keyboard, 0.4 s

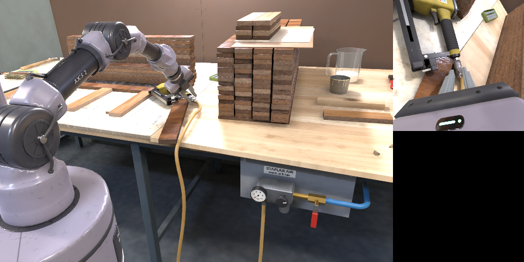R -50 438 1254, 33 76 56, 74 -58 36, 23. Camera 1259, -3 43 90, 100 6 0

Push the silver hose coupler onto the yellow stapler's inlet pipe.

> a1 r4 s3 z12
